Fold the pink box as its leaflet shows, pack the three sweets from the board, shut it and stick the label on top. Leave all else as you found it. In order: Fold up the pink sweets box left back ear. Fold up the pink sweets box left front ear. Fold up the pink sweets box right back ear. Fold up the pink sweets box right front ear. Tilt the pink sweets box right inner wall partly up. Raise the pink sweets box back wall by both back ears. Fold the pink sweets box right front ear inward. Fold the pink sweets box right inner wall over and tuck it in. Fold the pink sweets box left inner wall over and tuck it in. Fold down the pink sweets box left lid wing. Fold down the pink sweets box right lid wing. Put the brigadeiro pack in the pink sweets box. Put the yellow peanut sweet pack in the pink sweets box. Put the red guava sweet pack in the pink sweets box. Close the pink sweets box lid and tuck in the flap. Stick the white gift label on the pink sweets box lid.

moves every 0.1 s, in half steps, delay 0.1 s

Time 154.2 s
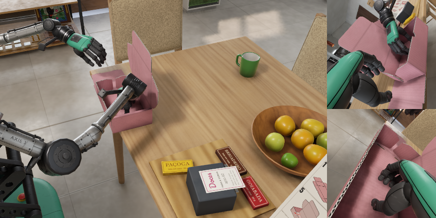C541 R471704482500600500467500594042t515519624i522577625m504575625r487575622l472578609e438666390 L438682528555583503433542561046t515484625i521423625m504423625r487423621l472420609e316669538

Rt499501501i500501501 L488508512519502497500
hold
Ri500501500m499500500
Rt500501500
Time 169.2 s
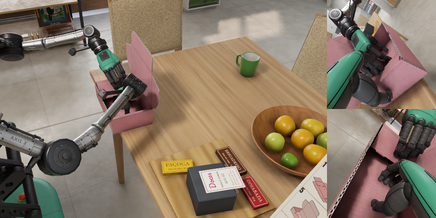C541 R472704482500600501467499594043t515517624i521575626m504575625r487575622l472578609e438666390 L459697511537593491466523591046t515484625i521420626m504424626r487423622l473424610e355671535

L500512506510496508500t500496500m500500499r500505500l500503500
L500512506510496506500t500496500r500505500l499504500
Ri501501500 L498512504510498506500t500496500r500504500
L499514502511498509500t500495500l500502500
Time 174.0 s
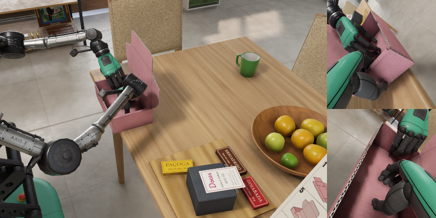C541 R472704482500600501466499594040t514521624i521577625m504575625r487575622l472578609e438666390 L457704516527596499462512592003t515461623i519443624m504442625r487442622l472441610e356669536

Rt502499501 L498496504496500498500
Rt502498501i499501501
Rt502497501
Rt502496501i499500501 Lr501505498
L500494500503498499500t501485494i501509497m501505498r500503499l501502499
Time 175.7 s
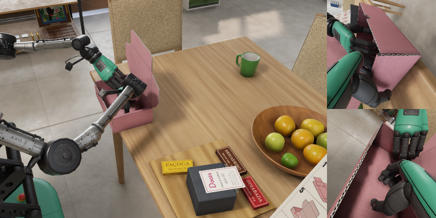C541 R471704482500600501467499594043t516518624i521576625m504575625r487575622l472578609e438666390 L463701516559576527459500591036t515480624i520428625m504428625r487427622l472425610e344673537

L506516502509500480500
L502524501505500489500
Ri500498500 L500530500
L502526501
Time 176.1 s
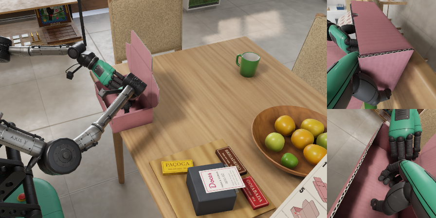C541 R471704482500600500467500594042t516518624i521576625m504575625r487575622l472578609e438666390 L464703516568566531459500591036t515479624i521427626m504428625r487427622l472425610e341674536

Rt499497500 L500524500
hold
hold
Rt500497501i501498500
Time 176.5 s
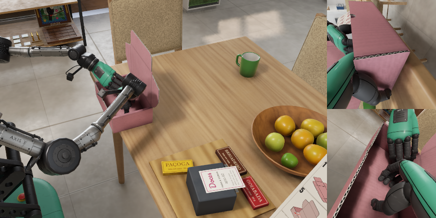C541 R471704482501600501467500594042t515518624i521576625m504575625r487575622l472578609e438666390 L464704516567567531458500591036t515479624i521427626m504428625r487427622l472425610e342674535

hold
hold
Ri500498500 L495482502498500506500
L488446502493500517500
Rt500496500 L487420499486500522500
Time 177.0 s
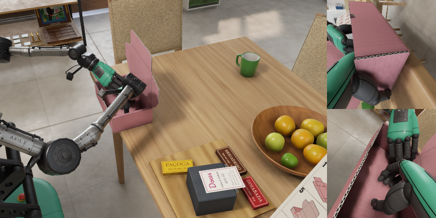C541 R471704482501600500467500594041t515519625i521575625m504575625r487575622l472578609e438666390 L463704516565570530458500591036t515479624i521427626m504428625r487427622l472425610e342674536

L484422496482498527500
Rt499497500 L484432496479498530500
L486442496476496531500
Ri499500500 L488452502475496529500
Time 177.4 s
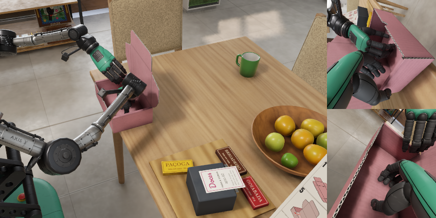C541 R471704482500600500467500594042t515518624i521574625m504575625r487575622l472578609e438666390 L459688515549585520457503590036t515479624i521427626m504428625r487427622l472425610e350667541

L489460511474496526500
L483466530469494517500
L477472549466494509500
L471478564463492506500
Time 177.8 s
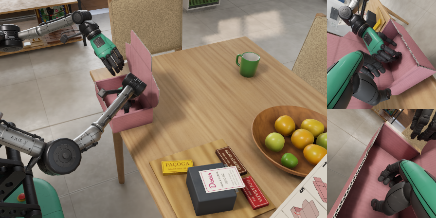C541 R471704482500600500466500594042t515518624i521575625m504575625r487575622l472578609e438666390 L455680518535593503452515587036t515479624i521427626m504428625r487427622l472425610e351664543

L472482571462492503500t500502500i500498500m500497500r500498500l500498500
Ri500500501 L478488569462490502500t500508500i500493500m500492500r500493500l500492500
L486492564464488498500
L495494559467484495500
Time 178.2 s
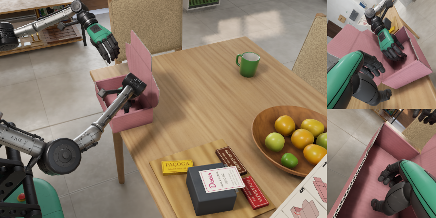C541 R471704482500600500466500594042t515518624i521574626m504575625r487575622l472578609e438666390 L450676531535592481447536577045t515483625i521423626m504423625r487422622l472420610e345665544

Ri500501500 L502496557469482491500
L511496557470482488500
L520498556470482488500
Ri499502500 L532502553470482488500
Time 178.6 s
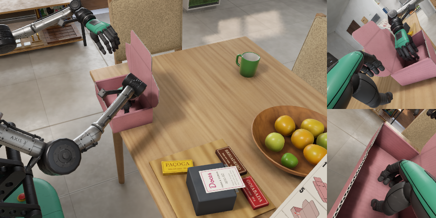C541 R471704482500600501467499594042t515518624i521575626m504575625r487575622l472578609e438666390 L451674542545583466442556560051t515486624i521420626m504420625r487420622l472417610e345667542

L546506545473482487500
L572518526481486488500
Ri500502500 L587526504490490492500
L568520494r500499500
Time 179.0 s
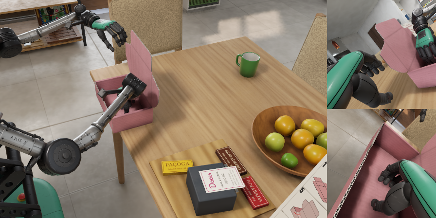C541 R471704482500600500466500594042t515518624i521575625m504575625r487575622l472578609e438666390 L462676549556572458443570543051t515486624i521420626m504420625r487420622l472417610e356668537

hold
L504502500
Rt499497501
L502502501
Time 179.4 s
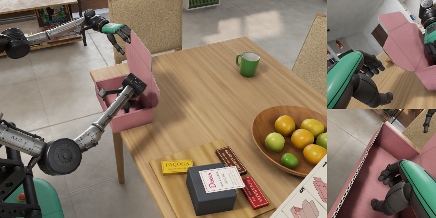C541 R471704482500600500467500594042t515518624i521575625m504575625r487575622l472578609e438666390 L468677548557571459442570542051t515487624i521420626m504420625r487419622l472417610e359667537

hold
L507502488
R502516496i500501501 L517506464
R502518496 L508508449
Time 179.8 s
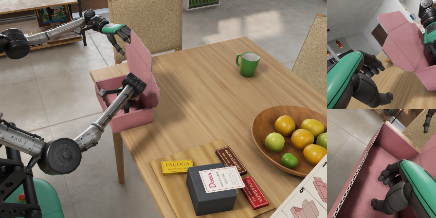C541 R471704482501600500467500594042t515519625i521575625m504575625r487575622l472578609e438666390 L469678546557571459442570542051t515487624i521420626m504420625r487419622l472417610e359668536

L484506450
L459504459
L450502459498500499500
Rt499497500 L456502451i500498499
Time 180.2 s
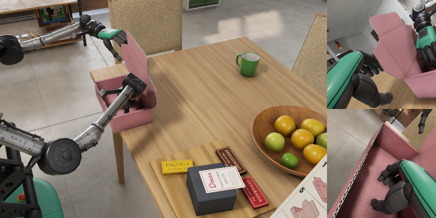C541 R471704482500600500467500594042t515518625i521574626m504575625r487575622l472578609e438666390 L462679537557571459442570541051t515487624i521422626m504420625r487419622l472417610e350675533

L471500440
L486500436500496500500
Ri500503500 L498502438500486500500e459518485
L504502445500476500500i502495501
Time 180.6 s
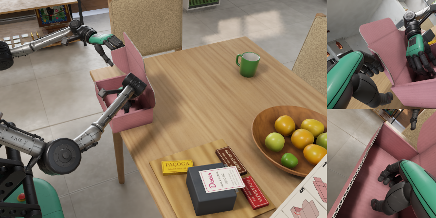C541 R471704482500600501467500594042t515518625i521575626m504575625r487575622l472578609e438666390 L458679525559571462440571538050t515487624i520422625m504420625r487419622l472417610e340679530

Rt498498500 L504502454500468500500i502495501
L508500460500462500500i502495501
L515500465500458500500
L520500467500458500500e491530449
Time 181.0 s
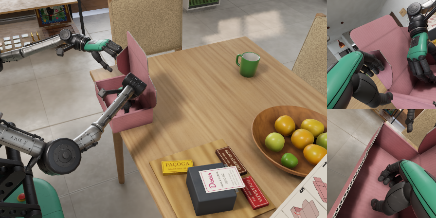C541 R471704482500600500467500594042t515518624i521575625m504575625r487575622l472578609e438666390 L460679517567571478432570522052t515487624i521419626m504420625r487419622l472417610e332682526

Ri500503500 L524500469501460498500e512546410
L529500473501458498500e528552377
L533500477500458500500e536542372
L537502483499456502500i500499500e545528378
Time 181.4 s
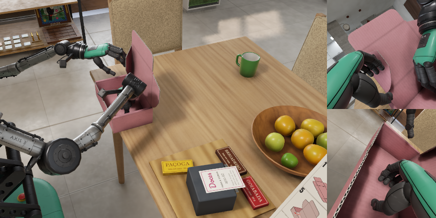C541 R471704482500600500467500594042t515519624i521576625m504575625r487575622l472578609e438666390 L465679512571571498429571502052t515487624i522419626m504420625r487419622l472417610e336691505

L546502489499456502500e555514374
Ri500502501 L541502495500466500500e550504391
L525502497502482501500e529498436
Rm501500501 L499504502502502501500
